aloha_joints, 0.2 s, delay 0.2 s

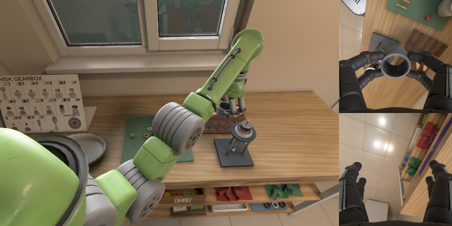R joints 30 0 95 22 107 162 27, 474 -426 185, 0 0 -100, 64 77 0, 126, tips 18 -74 147, 18 74 147, -18 74 147, -18 -74 147. L joints -15 40 70 6 68 -158 -48, 608 60 257, 0 1 -100, 66 75 0, 38, tips 19 27 131, 18 -27 130, -18 -27 130, -18 27 130. Torso joints 698. Base. Head 28 46. Camera 106 37 706, 61 33 -72, 47 -88 0
[-0.257, 0.702, 1.228, 0.097, 1.187, -2.750, -0.838, 0.30, 0.019, 0.027, 0.131, 0.018, -0.027, 0.130, -0.018, -0.027, 0.130, -0.018, 0.027, 0.130, 0.528, 0.004, 1.661, 0.392, 1.874, 2.832, 0.471, 1.00, 0.018, -0.074, 0.147, 0.018, 0.074, 0.147, -0.018, 0.074, 0.147, -0.018, -0.074, 0.147, 0.698, 0.000, 0.000, 0.000, 0.489, 0.799]

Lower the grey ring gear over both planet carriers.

[-0.394, 0.918, 0.967, 0.145, 1.187, -2.742, -0.754, 0.18, 0.019, 0.021, 0.128, 0.018, -0.016, 0.126, -0.018, -0.016, 0.126, -0.018, 0.017, 0.126, 0.527, 0.006, 1.669, 0.383, 1.871, 2.836, 0.468, 1.00, 0.018, -0.074, 0.147, 0.018, 0.074, 0.147, -0.018, 0.074, 0.147, -0.018, -0.074, 0.147, 0.696, 0.000, 0.000, 0.000, 0.489, 0.799]
